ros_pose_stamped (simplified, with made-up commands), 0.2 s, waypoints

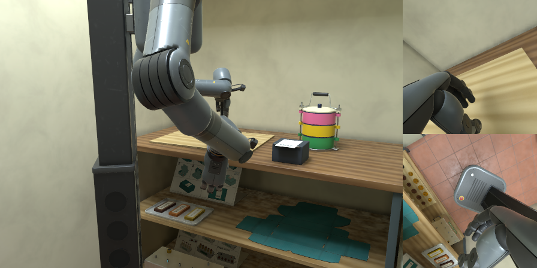R 190 -6 887, 14 92 -36, -29 -31 -91, 35, tips 17 21 124, 26 72 125, 6 73 124, -15 73 121. L 326 521 979, 1 8 -100, -18 -98 -8, 31, tips 17 -23 123, 26 -71 124, 6 -71 124, -13 -40 67. Base. Camera -7 -1023 1244, 14 97 -21, 99 -15 -1
right_pose: {position: {x: 0.1899, y: -0.0061, z: 0.8866}, orientation: {x: -0.808, y: 0.160, z: 0.025, w: 0.567}}
right_gripper: {position: 0.0348}
right_thumb: {thumb_x: 0.0171, thumb_y: 0.0213, thumb_z: 0.1236}
right_index: {index_x: 0.0258, index_y: 0.0723, index_z: 0.1246}
right_middle: {middle_x: 0.0056, middle_y: 0.0729, middle_z: 0.1244}
right_ring: {ring_x: -0.0149, ring_y: 0.0731, ring_z: 0.1212}
left_pose: {position: {x: 0.3265, y: 0.5212, z: 0.9792}, orientation: {x: -0.995, y: 0.089, z: -0.004, w: 0.039}}
left_gripper: {position: 0.0314}
left_thumb: {thumb_x: 0.0170, thumb_y: -0.0227, thumb_z: 0.1233}
left_index: {index_x: 0.0257, index_y: -0.0705, index_z: 0.1244}
left_middle: {middle_x: 0.0056, middle_y: -0.0707, middle_z: 0.1243}
left_ring: {ring_x: -0.0131, ring_y: -0.0401, ring_z: 0.0668}
base: {forward: 0.0000, left: 0.0000, turn_left: 0.000}

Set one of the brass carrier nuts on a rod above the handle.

right_pose: {position: {x: 0.1902, y: -0.0060, z: 0.8866}, orientation: {x: -0.808, y: 0.160, z: 0.027, w: 0.567}}
right_gripper: {position: 0.0346}
right_thumb: {thumb_x: 0.0170, thumb_y: 0.0219, thumb_z: 0.1237}
right_index: {index_x: 0.0258, index_y: 0.0725, index_z: 0.1246}
right_middle: {middle_x: 0.0056, middle_y: 0.0720, middle_z: 0.1245}
right_ring: {ring_x: -0.0153, ring_y: 0.0730, ring_z: 0.1212}
left_pose: {position: {x: 0.2840, y: 0.5409, z: 0.9590}, orientation: {x: -0.998, y: 0.054, z: -0.003, w: 0.014}}
left_gripper: {position: 0.0317}
left_thumb: {thumb_x: 0.0171, thumb_y: -0.0224, thumb_z: 0.1233}
left_index: {index_x: 0.0256, index_y: -0.0707, index_z: 0.1244}
left_middle: {middle_x: 0.0056, middle_y: -0.0709, middle_z: 0.1244}
left_ring: {ring_x: -0.0131, ring_y: -0.0400, ring_z: 0.0651}
base: {forward: 0.0004, left: 0.0001, turn_left: 0.000}
